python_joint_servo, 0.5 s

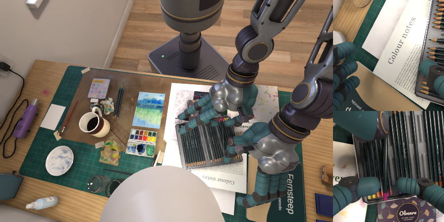R joints -29 73 -48 114 138 10 -6, 650 -327 69, 25 -29 -93, -53 -84 12, 25, tips 0 -29 208, 37 164 206, 0 24 210, -37 162 209. L joints -9 93 33 53 -51 28 25, 833 -406 101, 22 -53 -82, -90 22 -38, 118, tips 0 74 232, 37 -72 235, 0 -72 235, -37 -72 235. Torso joints 223. Camera 725 -558 758, -35 11 -93, 55 83 -11
right.servo_j([-0.506, 1.271, -0.844, 1.993, 2.410, 0.171, -0.103])
right.gripper.move(0.025)
right.move_thumb(0.000, -0.029, 0.208)
right.move_index(0.037, 0.164, 0.206)
right.move_middle(0.000, 0.024, 0.210)
right.move_ring(-0.037, 0.162, 0.209)
left.servo_j([-0.157, 1.627, 0.575, 0.917, -0.888, 0.481, 0.443])
left.gripper.move(0.118)
left.move_thumb(0.000, 0.074, 0.232)
left.move_index(0.037, -0.072, 0.235)
left.move_middle(0.000, -0.072, 0.235)
left.move_ring(-0.037, -0.072, 0.235)
torso.move(0.223)

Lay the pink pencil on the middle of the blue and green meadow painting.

right.servo_j([-0.505, 1.282, -0.841, 1.983, 2.413, 0.170, -0.098])
right.gripper.move(0.010)
right.move_thumb(0.000, -0.022, 0.208)
right.move_index(0.037, 0.165, 0.206)
right.move_middle(0.000, 0.016, 0.210)
right.move_ring(-0.037, 0.164, 0.206)
left.servo_j([-0.157, 1.627, 0.573, 0.919, -0.889, 0.478, 0.446])
left.gripper.move(0.120)
left.move_thumb(0.000, 0.076, 0.232)
